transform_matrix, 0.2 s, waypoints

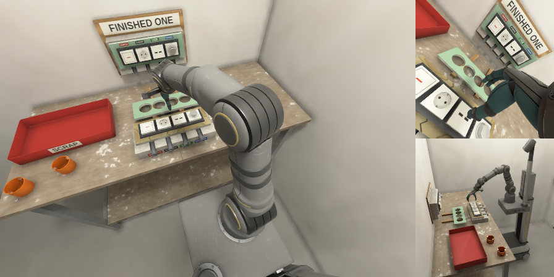R 544 116 176, 0 0 -100, 100 -1 0, 66, tips 13 0 104, 20 79 105, 5 79 105. Base. Camera 7 134 641, 54 -20 -82, -34 -94 0
matrix: 0.008 1.000 -0.001 0.544 1.000 -0.008 0.002 0.116 0.002 -0.001 -1.000 0.176; gripper: 0.066; thumb: 0.013 0.000 0.104; index: 0.020 0.079 0.105; middle: 0.005 0.079 0.105
base: 0.000 0.000 0.000

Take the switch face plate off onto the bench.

matrix: 0.000 1.000 0.000 0.537 1.000 0.000 -0.001 0.218 -0.001 0.000 -1.000 0.136; thumb: 0.013 0.000 0.105; index: 0.020 0.078 0.105
base: -0.001 -0.001 -0.001
